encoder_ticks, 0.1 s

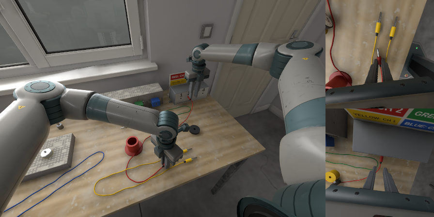R joints 101 49 -112 78 100 -78 26, 684 -428 97, 0 0 -100, 0 -100 0, 24. L joints 89 -5 -105 112 84 -76 48, 379 -132 17, 0 0 -100, -94 -35 0, 12. Torso joints 639. Base. Camera 134 -31 590, 69 -25 -68, -34 -94 0
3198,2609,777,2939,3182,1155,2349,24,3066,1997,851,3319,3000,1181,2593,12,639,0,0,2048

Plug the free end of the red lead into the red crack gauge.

3206,2603,779,3004,3174,1156,2339,24,3106,2033,891,3360,3039,1158,2656,0,640,0,0,2048
